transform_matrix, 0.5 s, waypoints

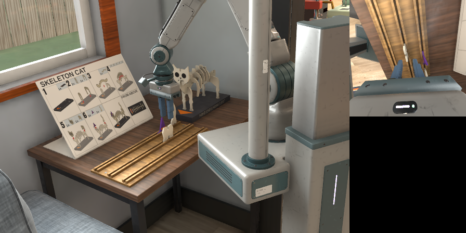R 382 240 870, -1 0 -100, 92 39 -1, 28. Base. Camera -898 685 1430, 86 -32 -39, -37 -93 -7
matrix: -0.390 0.921 -0.011 0.382 0.921 0.390 -0.002 0.240 0.003 -0.010 -1.000 0.870; gripper: 0.028
base: 0.000 0.000 0.000

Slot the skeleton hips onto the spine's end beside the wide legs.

matrix: -0.499 0.867 -0.015 0.373 0.867 0.499 0.007 0.245 0.014 -0.009 -1.000 0.816
